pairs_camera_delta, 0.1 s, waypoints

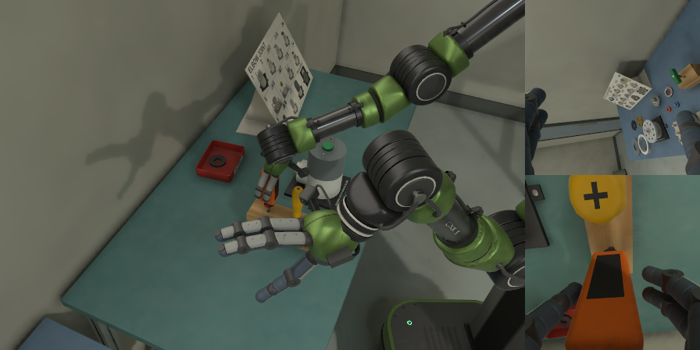R 18 31 1255, -19 64 75, -42 64 -65, 59, tips 0 -39 146, 12 38 147, -12 38 146. L -19 126 625, -92 39 5, 30 62 72, 126, tips 0 75 145, 12 -74 147, -12 -74 147. Base. Camera 1888, 0 -72 -70

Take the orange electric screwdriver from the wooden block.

R: position x=+0 y=+0 z=+0 rotation rx=-0.5 ry=-0.2 rz=-0.4 grip=-6 thumb thumb_x=+0 thumb_y=+5 thumb_z=+0 index index_x=+0 index_y=-5 index_z=+0 middle middle_x=+0 middle_y=-5 middle_z=+0 | L: position x=+0 y=+0 z=+0 rotation rx=-0.1 ry=+0.3 rz=+0.0 | base forward=+0 left=+0 turn_left=+0.0
